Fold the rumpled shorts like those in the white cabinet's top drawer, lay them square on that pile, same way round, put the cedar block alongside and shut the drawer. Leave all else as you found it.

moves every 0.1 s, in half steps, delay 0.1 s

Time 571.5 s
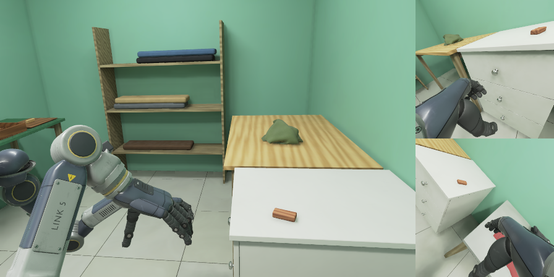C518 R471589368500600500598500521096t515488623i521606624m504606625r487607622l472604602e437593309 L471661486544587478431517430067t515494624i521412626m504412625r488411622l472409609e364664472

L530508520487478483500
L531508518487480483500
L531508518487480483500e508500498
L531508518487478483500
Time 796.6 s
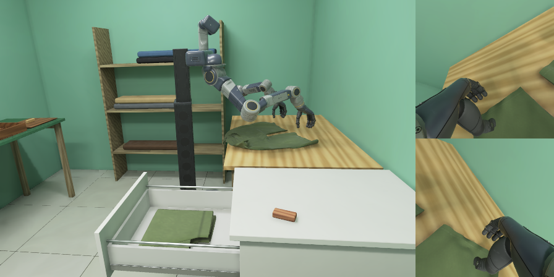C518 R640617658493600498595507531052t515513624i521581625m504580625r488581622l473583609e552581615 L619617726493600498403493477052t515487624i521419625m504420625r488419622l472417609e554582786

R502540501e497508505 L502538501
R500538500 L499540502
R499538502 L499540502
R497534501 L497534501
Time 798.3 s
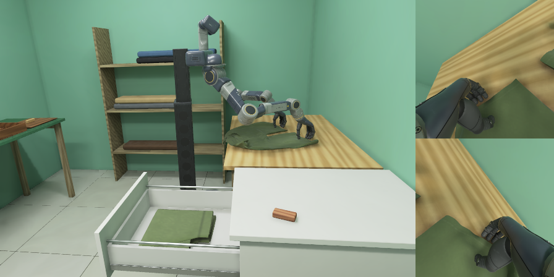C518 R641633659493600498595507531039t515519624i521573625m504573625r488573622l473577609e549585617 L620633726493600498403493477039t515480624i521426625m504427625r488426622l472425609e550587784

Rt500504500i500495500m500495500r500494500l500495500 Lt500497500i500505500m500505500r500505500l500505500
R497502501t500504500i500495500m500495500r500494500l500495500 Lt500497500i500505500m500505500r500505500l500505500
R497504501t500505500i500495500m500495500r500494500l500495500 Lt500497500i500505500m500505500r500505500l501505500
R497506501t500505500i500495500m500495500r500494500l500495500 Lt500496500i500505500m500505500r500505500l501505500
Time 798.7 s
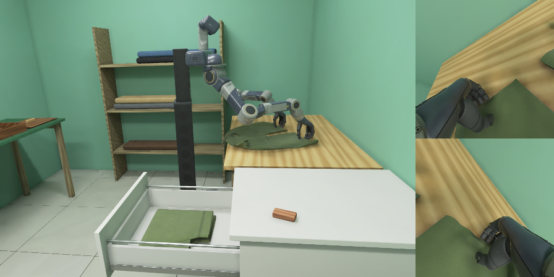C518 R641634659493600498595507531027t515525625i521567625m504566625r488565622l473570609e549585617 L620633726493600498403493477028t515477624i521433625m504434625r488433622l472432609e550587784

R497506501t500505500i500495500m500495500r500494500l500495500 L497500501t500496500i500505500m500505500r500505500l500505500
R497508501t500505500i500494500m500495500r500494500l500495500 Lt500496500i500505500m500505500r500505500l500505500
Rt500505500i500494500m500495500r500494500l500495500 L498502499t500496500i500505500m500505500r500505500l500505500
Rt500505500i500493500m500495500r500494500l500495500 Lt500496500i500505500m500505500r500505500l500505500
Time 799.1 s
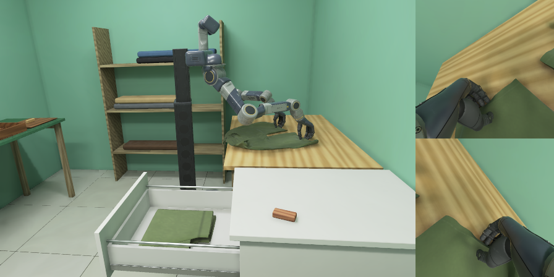C518 R641634659494600498595506531017t515529625i521563626m504561625r488558622l472565609e549585617 L620633726493600498403493477019t515473624i521439625m504439625r488439622l472437609e550587784

Rt500506500i500493500m500495500r500494499l500495500 Lt500496500i500505500m500505500r500505500l500505500
Rt500506500i500492499m500495500r500494499l500495500 L499500502t500495500i500506500m500505500r500505500l500505500
Rt500506500i500491499m500495500r500494500l500495500 Lt499495500i500506500m500505500r500505500l500505500
R494506499t500507500i500492499m500495500r500495500l500494500 L497502501t499495500i500506500m500505500r500505500l500505500
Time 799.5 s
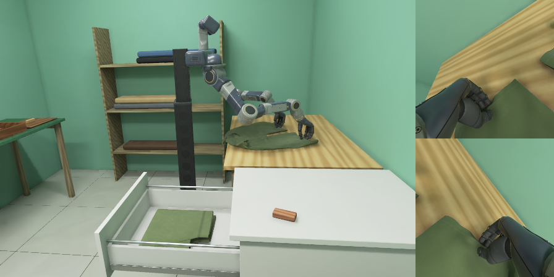C518 R641634659494600498595506531004t515535625i521554626m504554626r487551622l472558609e549585617 L620634726493600498403493477006t515467624i521446626m504446626r488446622l472444609e550587784

Rt500507499i500494499m500494500l500494500 Lt500495500i500506499m500506500r500506500l500506500
Rt500508499i499494498m500494499l500494500 Lt500495500i500506498m500506499r500506500l500505500
Rt500511497i499494498m500497498l501495500 Lt500493499m500506499
Rt502523491i498488495m500495496 Lt500496499i500502499m500502499
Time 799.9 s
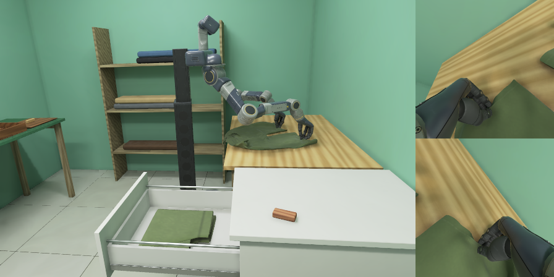C518 R641634659493600498595507531000t515537626i521552626m504551627r487547622l472551610e549585617 L620634726493600498403493477001t515466625i521450625m504450626r488452622l472450609e550587784

Rt503534485i498481492m501492495 Lt501485495i499507497m501505497
Rt504536483i498479491m501490495 Lt503474490i498513495m501508496
R498504499 Lt504467484i497517492m501510494
Lm501509495
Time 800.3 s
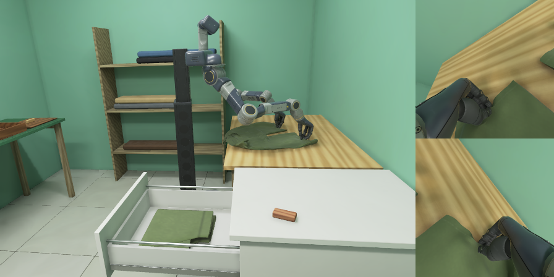C518 R641634659493600498595507531000t515538626i521552626m504552626r487547622l473549609e549585617 L620633726493600498403493477000t515462624i522451625m504453625r488453622l472451609e550587784

Lt504469485i497518492
hold
hold
Lm499509495
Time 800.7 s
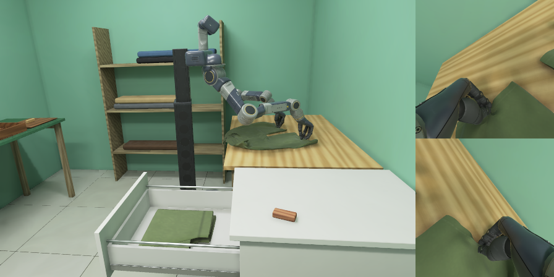C518 R641634659493600498595507531000t515538626i521552626m504552626r487547622l473549609e549585617 L620633726493600498403493477000t515460624i522452625m506452625r488453622l472451609e550587784

hold
L498502499
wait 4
L497504501
hold
hold
R497506501 L497502501
hold
hold
R497504501
hold
L498504499
hold
hold
R500500500 L500498500
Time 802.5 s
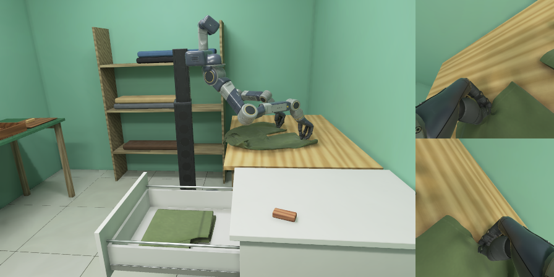C518 R641634659493600498595507531000t515538626i521552626m504551626r487547622l473549609e549585617 L620633726493600498403493477000t515460624i522452625m506452625r488453622l472451609e550587784

R502496501 L503494502
R503490502 L507486504
R503484502 L510480503
R507480504 L512482503
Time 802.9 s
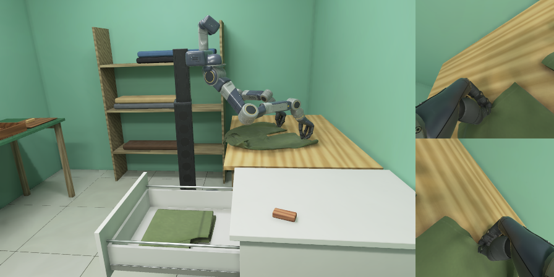C518 R642632659493600498595507531000t515538626i521551626m504551626r487547622l473549609e550585617 L622631726493600498403493477000t515460624i522452625m507452625r488453622l472451609e551586784

R510482503 L516488505501502498500
R513490501 L520492505
R514496499501502498500 L521496503499502497500
R513498501 L521500503
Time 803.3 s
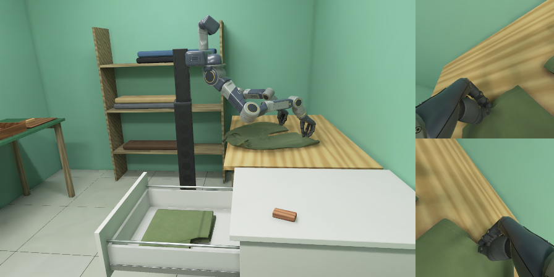C518 R644630659493600498595507531000t515538626i521551626m504551626r487547622l473549609e552583618 L625629727494600499403494478000t515460624i522452625m507452625r488453622l472451609e553585784

R513498501500502496500 L521500503499502497500
R516498500 L523498504
R517498498501504498500 L523498504501502498500
R519498499501504498500 L526500503502502497500
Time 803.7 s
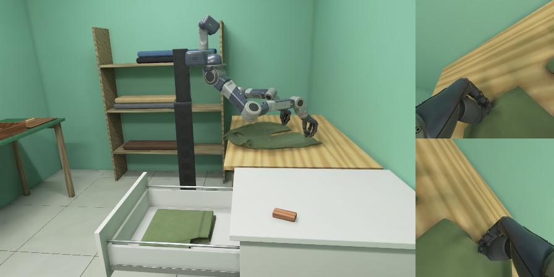C518 R649630659495600499596505529000t515538626i521551626m504551626r487547622l473549609e555582619 L631629728495600499402495480000t515460624i522452625m507452625r488453622l472451609e555583782

R519500499499502497500 L526500503
R519500499499502497500 L528498504499502497500e515484495
R519498499500502496500 L529498503499504497500
R522498499502502497500 L529500503
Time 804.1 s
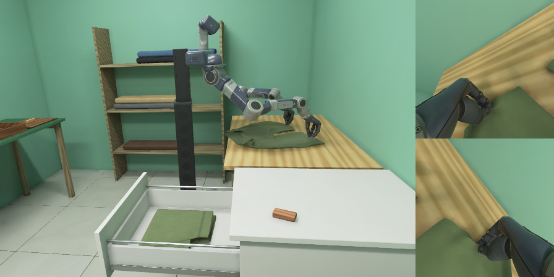C518 R653630659497600499596504527000t515538626i521551626m504551626r487547622l473549609e557580621 L637629728497600499402497481000t515460624i521453625m507452625r488453622l472451609e557581781

R524500498501504498500 L531500502499502497500
R524500498 L533500503500502496500
R524498498499502497500 L533502503
R526498499500502496500 L535500504
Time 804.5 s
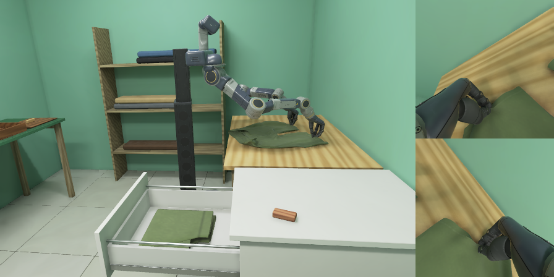C518 R659630658498600499597502525000t515538626i521551626m504551626r487547622l473549609e561578624 L645630729498600500402498482000t514460624i521453625m507452625r488453622l472451609e561578778

R526500499 L534500501501502498500
R523500497499502497500 L531500502
R519500499501502498500 L527500502499502497500
R514500499501502498500 L518500501
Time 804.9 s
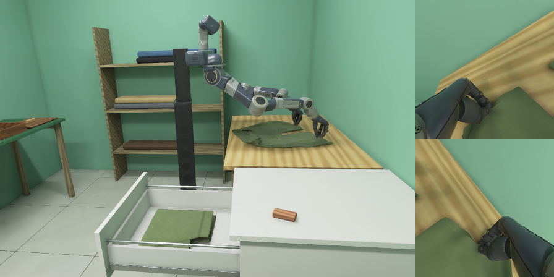C518 R665631657499600500597501524000t515538626i521551626m504551626r487547622l473549609e565575628 L653630729499600500401499484000t513456623i521453625m507453625r488453622l472451609e564575773

R510498499 L511500502
L504500500501500498500t505474487
hold
L497498501t504477489i498512494m498505496r500496500l501496500
